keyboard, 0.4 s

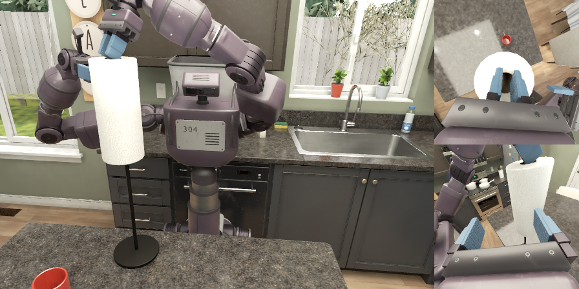R -341 140 891, 80 11 -59, -59 -1 -81, 94. L -264 71 743, -32 85 -42, -80 0 59, 18. Camera 1636, 1 39 92, 100 -2 0

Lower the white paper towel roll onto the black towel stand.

L> d3 f22 w7 z4
